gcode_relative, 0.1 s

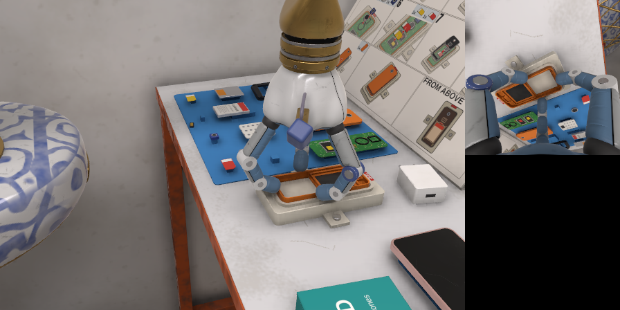R 456 -149 25, -1 0 -100, -47 88 1, 50, tips 0 -34 135, 27 15 134, -30 17 136. Camera 228 -538 337, 30 80 -52, 93 -36 -1

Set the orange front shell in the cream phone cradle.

G91 G1 X0.1 Y0.0 Z1.5 A0.0 B0.0 C0.0 S52.9
M100 (index) 0.9 0.6 1.1
M100 (middle) -1.0 0.5 1.2
